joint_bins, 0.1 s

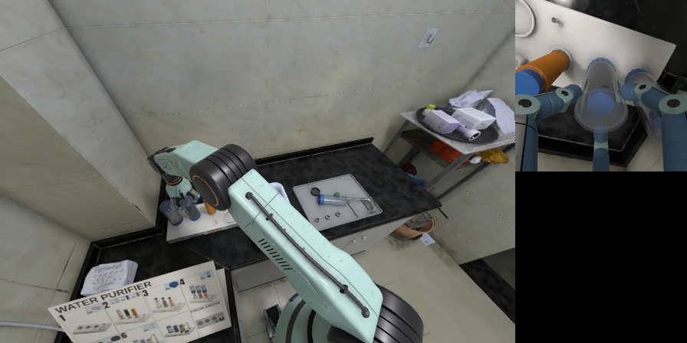R joints -35 56 60 -4 59 -39, 529 378 175, 0 0 -100, 24 97 0, 50, tips 0 -33 146, 29 16 146, -28 16 146. Torso joints 306. Base. Head -16 48. Camera 46 189 827, 65 -18 -74, -27 -96 0

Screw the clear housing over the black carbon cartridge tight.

128 128 127 128 128 169 63 128 128 128 128 128 128 128 128 128 128 128 128 128 128 128
